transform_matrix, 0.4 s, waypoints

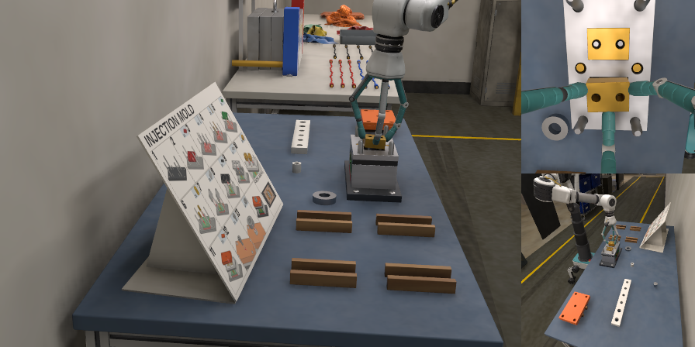R 501 -352 123, 6 -7 -100, -86 50 -9, 37, tips 0 -31 199, 27 15 199, -11 7 199. Base. Camera 625 1095 532, 9 -94 -33, -100 -10 1
matrix: -0.500 -0.864 0.060 0.501 -0.865 0.496 -0.068 -0.352 0.029 -0.086 -0.996 0.123; gripper: 0.037; thumb: 0.000 -0.031 0.199; index: 0.027 0.015 0.199; middle: -0.011 0.007 0.199
base: 0.000 0.000 0.000

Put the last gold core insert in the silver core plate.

matrix: -0.501 -0.863 0.061 0.501 -0.865 0.497 -0.068 -0.352 0.028 -0.087 -0.996 0.119; gripper: 0.023; thumb: 0.000 -0.018 0.196; index: 0.011 0.002 0.194; middle: 0.002 0.000 0.193
